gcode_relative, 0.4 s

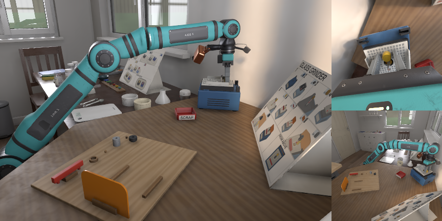R 921 454 138, 7 0 -100, 2 -100 0, 35. Base. Camera 884 -707 414, -21 91 -36, 98 22 0

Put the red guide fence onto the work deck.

G91 G1 X-3.6 Y-4.8 Z43.8 A-0.1 B0.2 C-1.0 S34.7
